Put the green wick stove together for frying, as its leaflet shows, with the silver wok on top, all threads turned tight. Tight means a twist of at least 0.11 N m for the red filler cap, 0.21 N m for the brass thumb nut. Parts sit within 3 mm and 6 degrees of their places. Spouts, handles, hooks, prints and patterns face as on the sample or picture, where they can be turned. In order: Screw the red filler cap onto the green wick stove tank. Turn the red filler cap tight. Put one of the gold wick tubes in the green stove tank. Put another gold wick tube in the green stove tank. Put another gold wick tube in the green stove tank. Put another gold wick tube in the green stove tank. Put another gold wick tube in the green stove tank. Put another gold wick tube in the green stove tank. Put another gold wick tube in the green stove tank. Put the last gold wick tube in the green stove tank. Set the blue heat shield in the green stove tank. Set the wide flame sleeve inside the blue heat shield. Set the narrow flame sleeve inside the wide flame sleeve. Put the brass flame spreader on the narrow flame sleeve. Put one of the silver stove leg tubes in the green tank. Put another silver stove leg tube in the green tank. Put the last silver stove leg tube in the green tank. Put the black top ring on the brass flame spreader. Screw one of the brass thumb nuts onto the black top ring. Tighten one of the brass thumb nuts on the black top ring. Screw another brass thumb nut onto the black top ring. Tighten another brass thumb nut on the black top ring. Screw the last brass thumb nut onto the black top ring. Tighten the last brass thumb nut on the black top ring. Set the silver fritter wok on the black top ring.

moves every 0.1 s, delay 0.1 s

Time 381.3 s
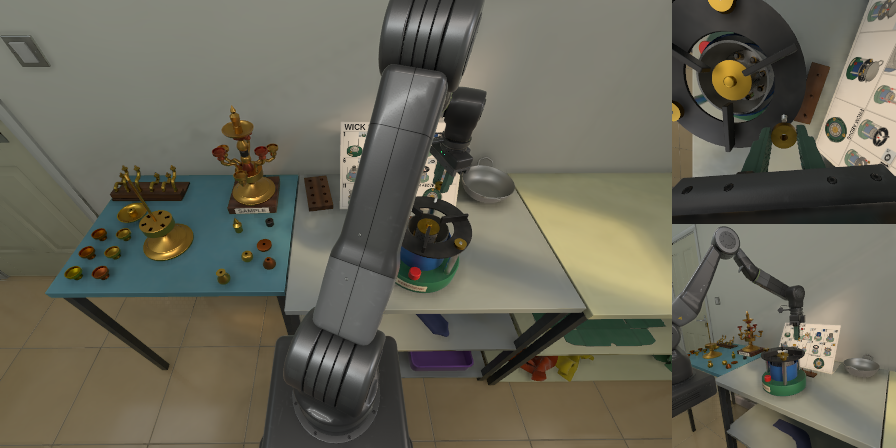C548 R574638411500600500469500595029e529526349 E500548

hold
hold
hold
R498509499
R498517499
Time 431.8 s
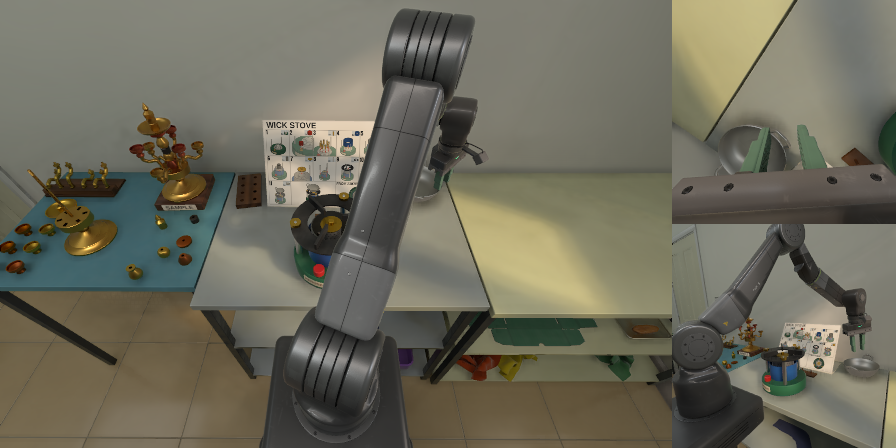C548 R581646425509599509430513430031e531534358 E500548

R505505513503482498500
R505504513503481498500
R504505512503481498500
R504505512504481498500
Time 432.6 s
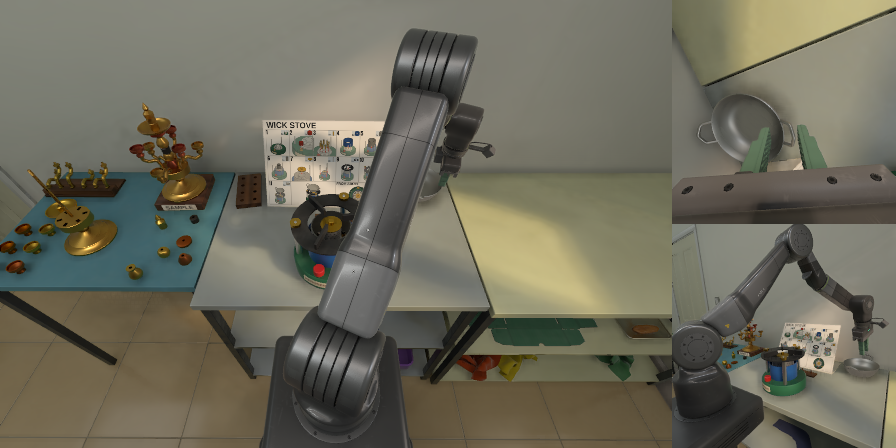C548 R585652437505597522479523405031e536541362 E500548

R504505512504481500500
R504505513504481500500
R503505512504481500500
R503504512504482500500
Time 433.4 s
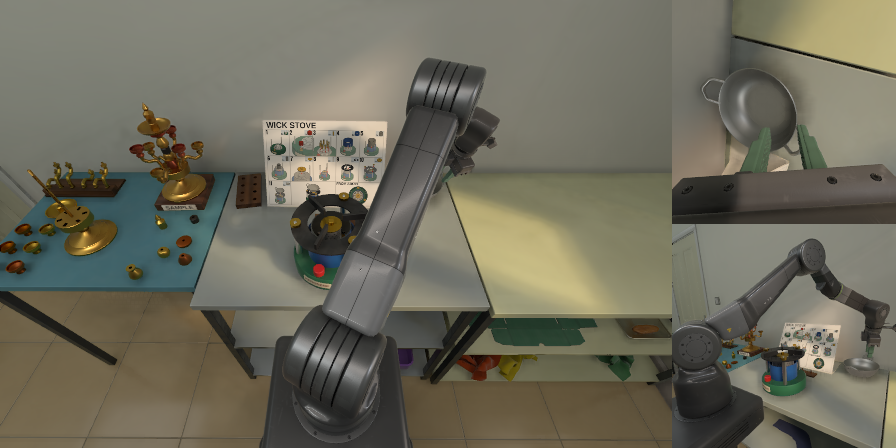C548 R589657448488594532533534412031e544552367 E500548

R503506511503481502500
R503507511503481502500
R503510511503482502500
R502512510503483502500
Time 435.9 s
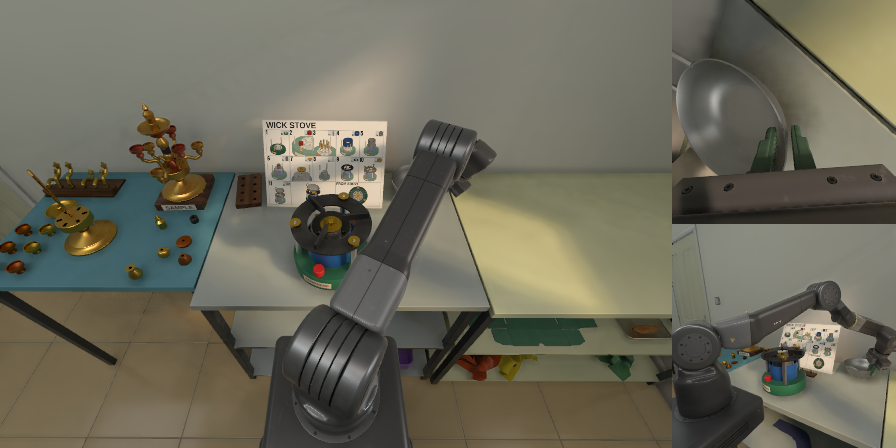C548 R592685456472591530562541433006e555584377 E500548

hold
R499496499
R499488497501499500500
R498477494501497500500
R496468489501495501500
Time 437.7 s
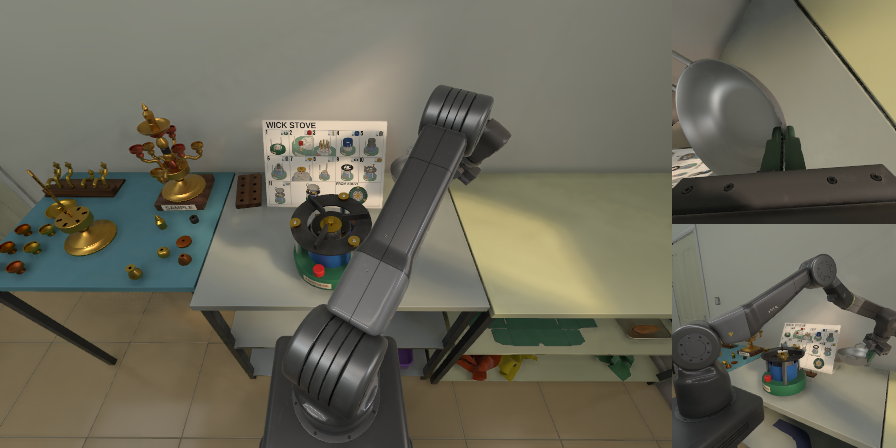C548 R587663444467591524574541446002e552562369 E500548

R484459464501487501500
R478461466500486501500
R472464468500484501500
R466470472500483501500
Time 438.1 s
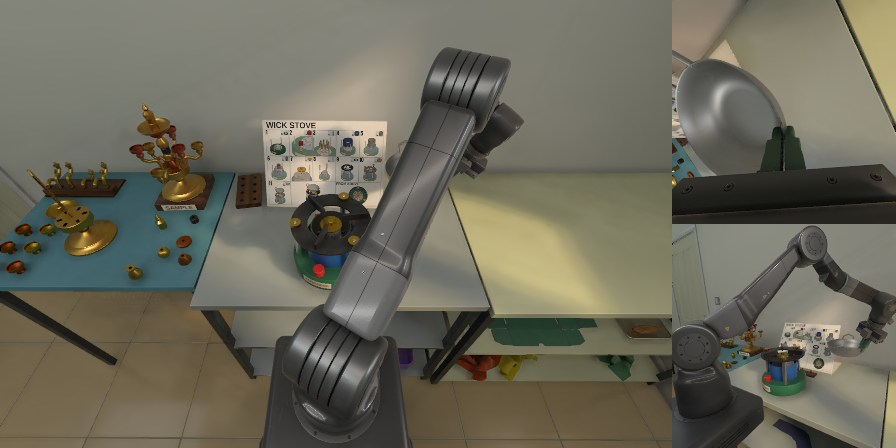C548 R580647429463591518583541462002e547545360 E500548

R463475476500482501500
R459481480500482501500
R458484484501482501500
R457486485500482501500
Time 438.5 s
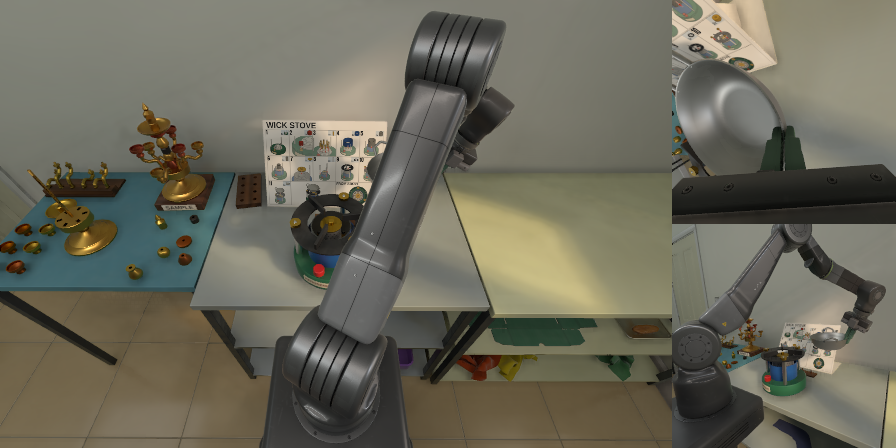C548 R565636419460591507590541485002e537533353 E500548

R457487485500482502500
R457487486500482502500
R457487486500482501500
R457487485500482501500
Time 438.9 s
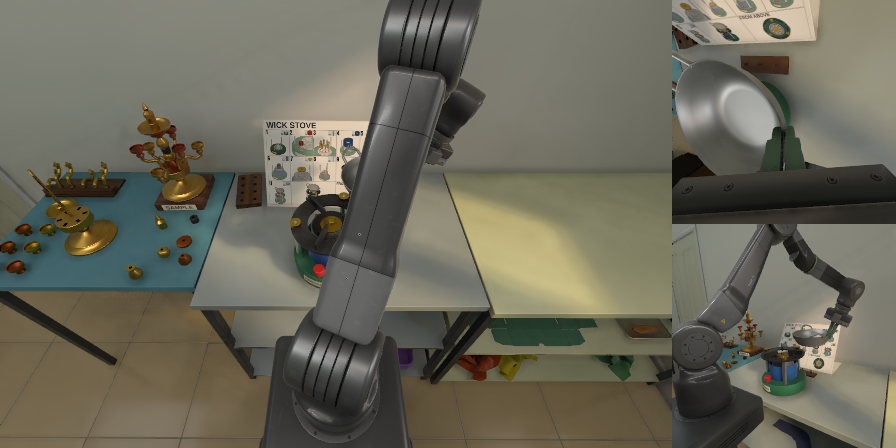C548 R547631413459591496591541511002e527526350 E500548

R458487485500482501500
R458487486500482501500
R459489486500482501500
R462494487499484502500
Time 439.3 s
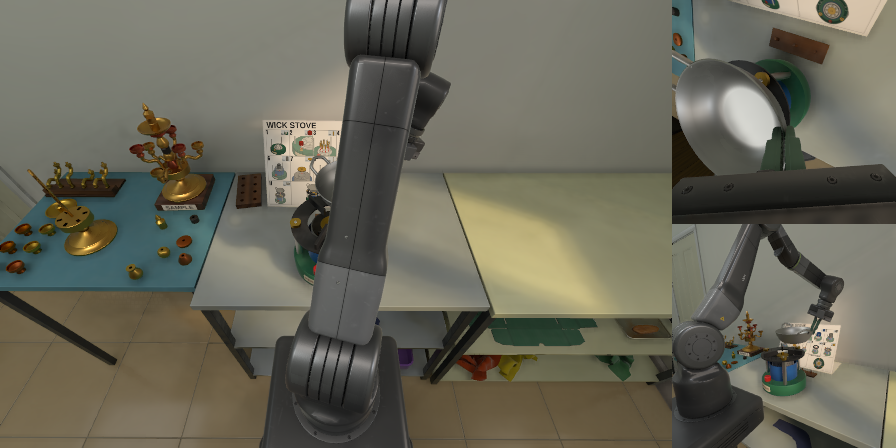C548 R529626407463592485584540536002e516521345 E500548

R468498489499487502500
R481505493499492501500
R493508497500497501500
R499505499
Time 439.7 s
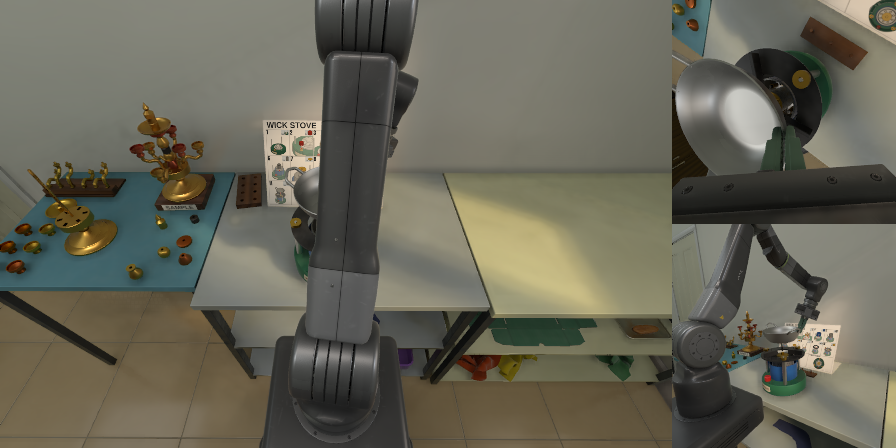C548 R516626403466592478575540552002e510519344 E500548

R500500499499500501500
hold
R500499499499500501500
R500500499
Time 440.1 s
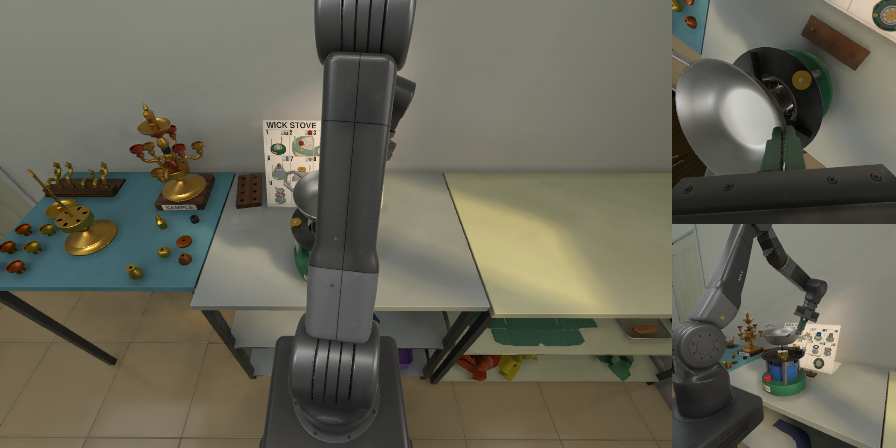C548 R515628403466591477575541552002e509519345 E500548

R500507500499500501500
R500515500
R500516500
R500511499
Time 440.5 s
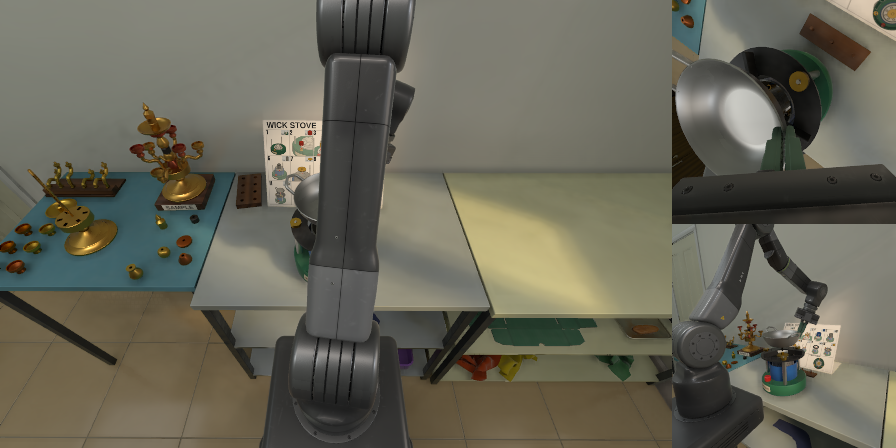C548 R515632403466591477575541552002e510521347 E500548

R499506498
R499502498
hold
hold
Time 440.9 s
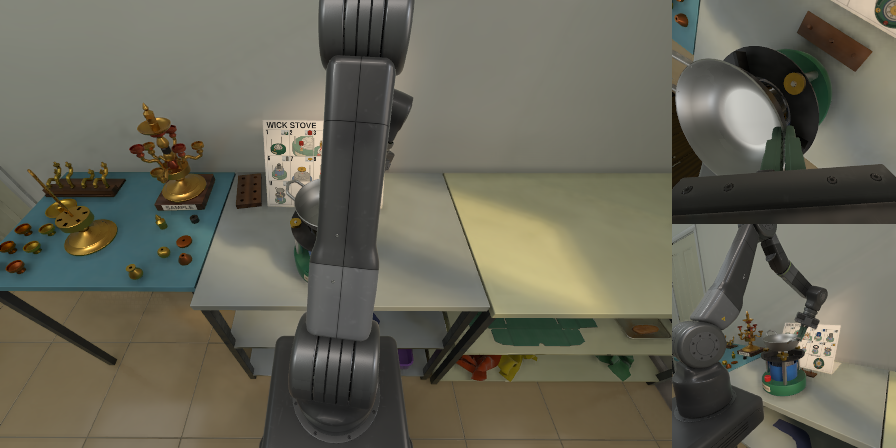C548 R515636403466591477575541552002e510522349 E500548

R500499499499500500524
hold
hold
hold
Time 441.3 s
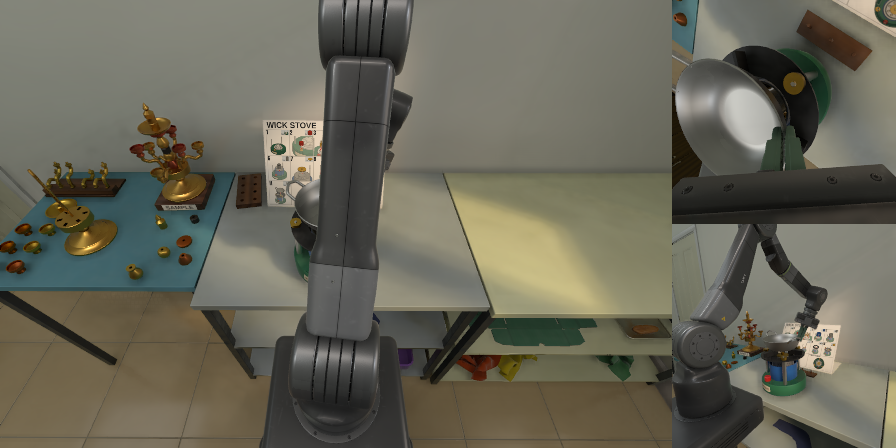C548 R515636403467591476575541552002e510523349 E500548

hold
hold
R499498499
R499487499
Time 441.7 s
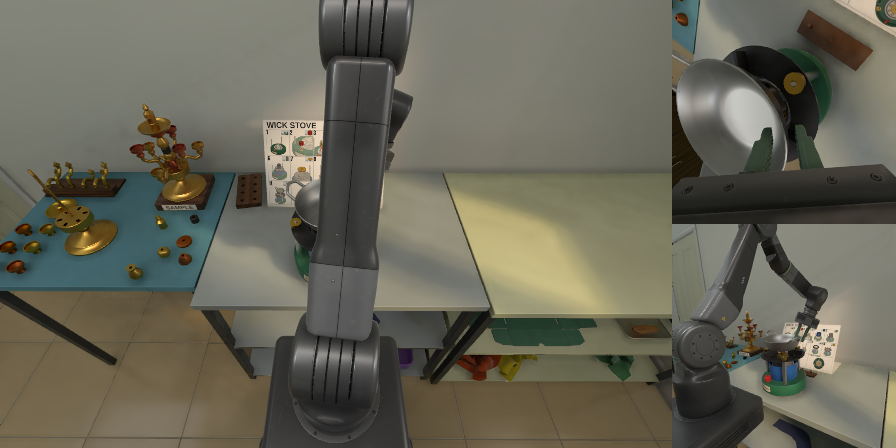C548 R515636403466591476575541552026e510523350 E500548

R499475498501500499540
R495468494503500496540
R490466489505500493532
R484466483507500491500
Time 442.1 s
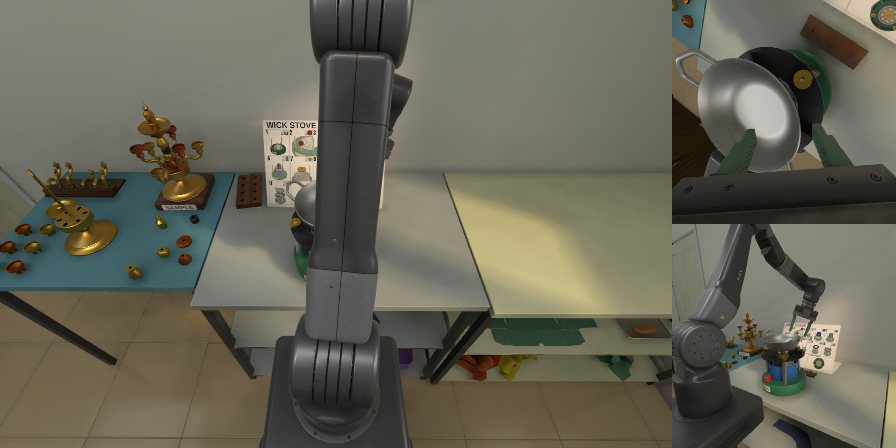C548 R514625402470593479577537553077e508518343 E500548

R481469480508500489500
R481472479509500487500
R482474480509500487500
R484478483507500489500
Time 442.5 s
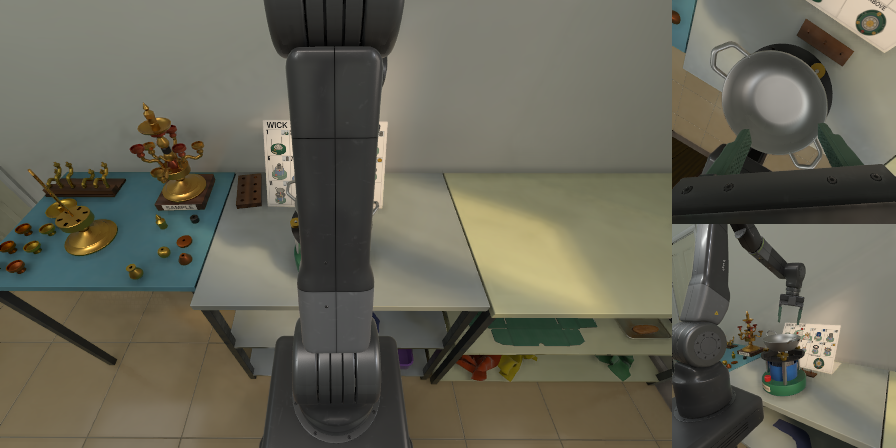C548 R506612394487599491581516556080e501508322 E500548

R487482486506500492500
R491488491504500494500
R494492494502500496500
R497496497
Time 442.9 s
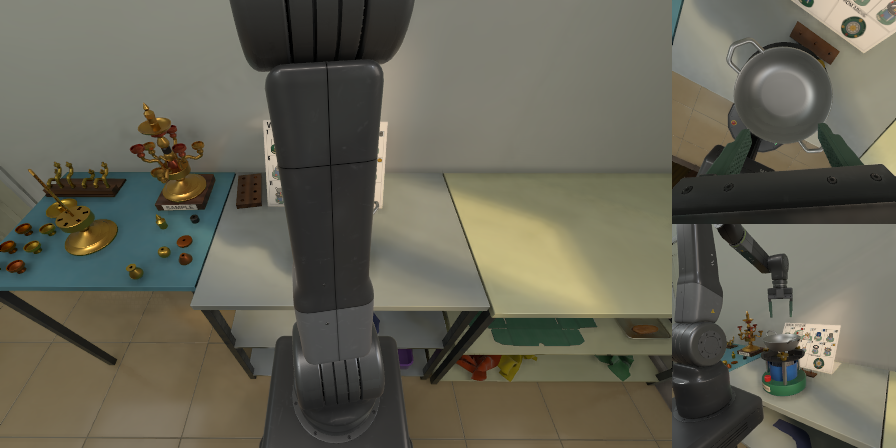C548 R501605389499600499582501557080e499505308 E500548

hold
hold
hold
R500500499501500500500
hold
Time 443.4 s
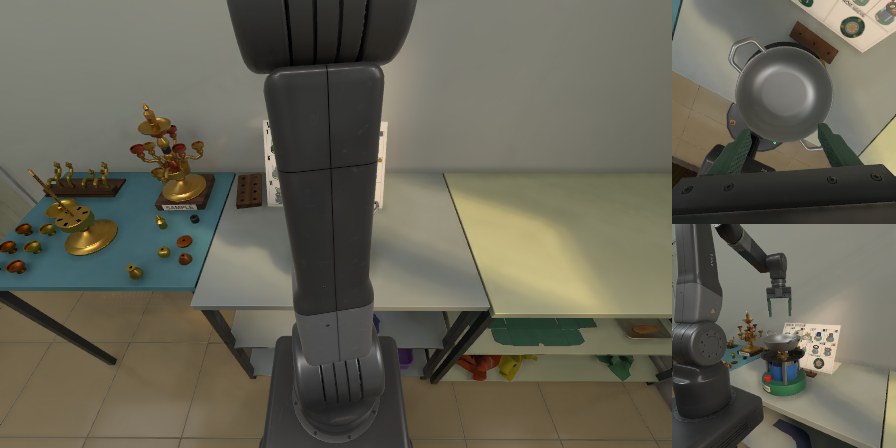C548 R501605388500600499583501556080e499504306 E500548

hold
hold
hold
hold
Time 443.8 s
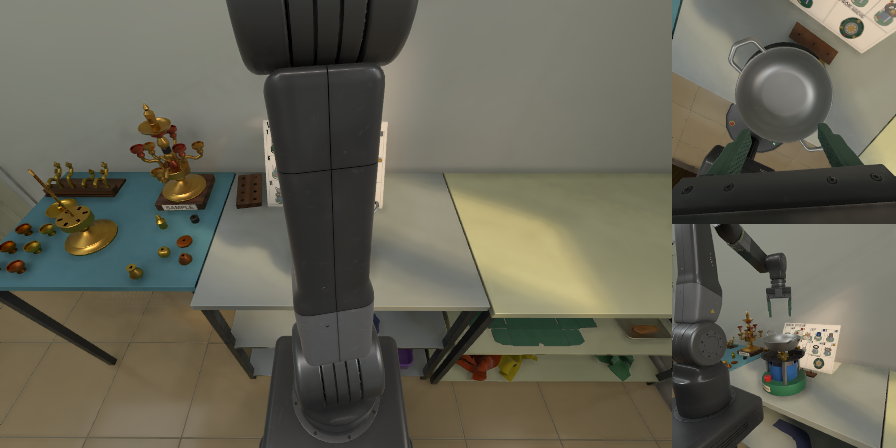C548 R501605388500600500583500557080e499504305 E500548

hold
hold
hold
hold
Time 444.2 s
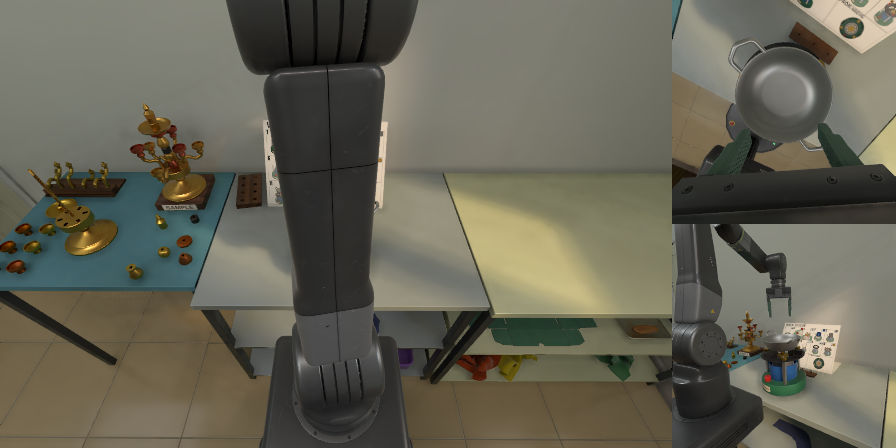C548 R501605388500600500583500557080e499504305 E500548

done
